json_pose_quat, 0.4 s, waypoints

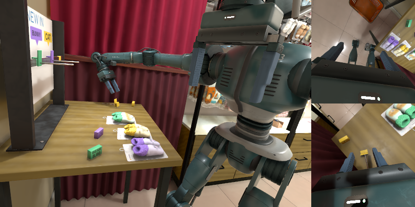R 282 -631 95, -35 46 -81, 79 61 0, 54. L 417 81 275, 0 0 -100, 0 -100 0, 110. Base. Camera 688 231 304, -62 -74 -26, -78 61 14
{"right": {"position": [0.282, -0.631, 0.095], "rotation": [0.273, -0.419, -0.855, -0.136], "gripper": 0.054}, "left": {"position": [0.417, 0.081, 0.275], "rotation": [0.000, 1.000, 0.000, 0.000], "gripper": 0.110}, "base": [0.000, 0.000, 0.000]}

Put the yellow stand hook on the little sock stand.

{"right": {"position": [0.276, -0.627, 0.047], "rotation": [0.275, -0.408, -0.861, -0.132]}, "left": {"position": [0.417, 0.081, 0.274]}}
